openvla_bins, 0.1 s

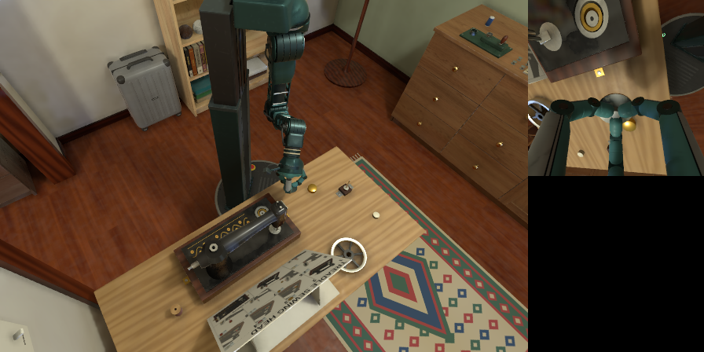R 101 45 1182, 4 70 71, 21 -70 68, 8, tips 0 -12 136, 11 6 136, -11 6 137. Base. Camera 1113, 3 -55 -84

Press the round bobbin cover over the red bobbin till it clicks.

115 135 124 133 135 137 0 128 128 128 128 128 128 128 128 128 128 128 128
